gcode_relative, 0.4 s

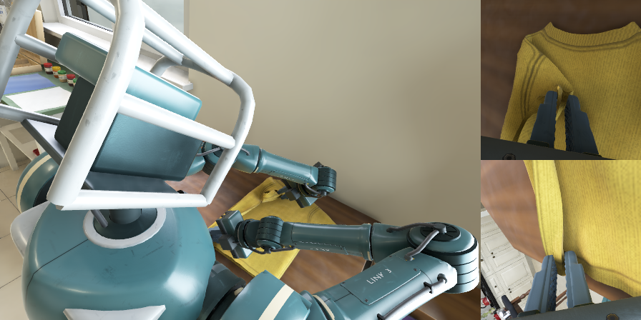R 286 54 26, -3 77 -63, 0 -63 -77, 11. L 578 -5 28, 25 59 -77, 1 -80 -60, 11. Base. Camera -99 -248 614, 70 45 -56, 60 -79 12

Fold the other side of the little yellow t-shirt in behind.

T1 G91 G1 X0.1 Y-4.1 Z4.4 A0.0 B0.0 C0.0 S15.8
T2 G91 G1 X-0.3 Y-2.3 Z4.1 A0.0 B0.0 C0.0 S15.9
